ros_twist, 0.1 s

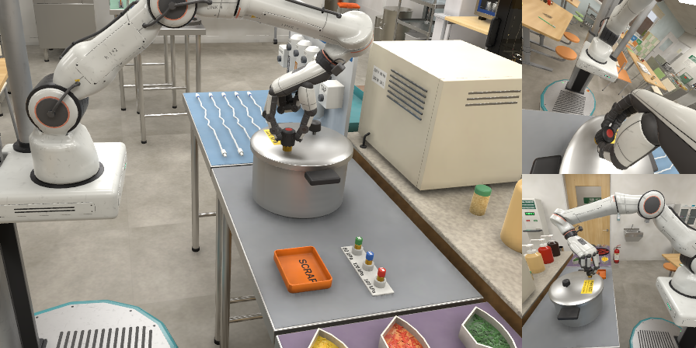R 609 7 222, 1 -1 -100, -91 41 -1, 27, tips 22 41 176, 34 89 178, 8 88 178, -14 57 87, -30 57 78. Base. Camera 333 -1186 735, 15 87 -46, 99 -15 5

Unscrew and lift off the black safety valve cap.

twist: {linear: {x: 0.000, y: 0.000, z: 0.000}, angular: {x: -0.02, y: 0.01, z: 1.62}}
gripper: {position: 0.012}
thumb: {thumb_x: 0.004, thumb_y: 0.026, thumb_z: -0.010}
index: {index_x: -0.007, index_y: -0.017, index_z: -0.011}
middle: {middle_x: 0.000, middle_y: 0.000, middle_z: 0.000}
ring: {ring_x: 0.001, ring_y: 0.001, ring_z: -0.013}
little: {little_x: -0.004, little_y: 0.004, little_z: -0.011}
cmd_vel: {linear: {x: 0.000, y: 0.000}, angular: {z: 0.00}}
